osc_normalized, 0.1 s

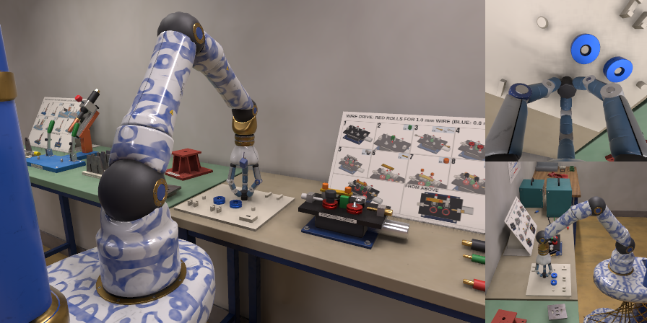R 532 71 28, -1 1 -100, 0 100 1, 21, tips 0 -17 147, 16 10 146, -16 10 147. Base. Camera -300 -450 389, 82 52 -26, 53 -85 -2

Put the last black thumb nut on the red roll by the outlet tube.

[0.001, 0.001, 0.048, -0.003, -0.013, 0.000, 0.92, 0.000, 0.000, 0.000, 0.000, 0.000, 0.000, 0.000, 0.000, 0.000, 0.000, 0.000, 0.000]
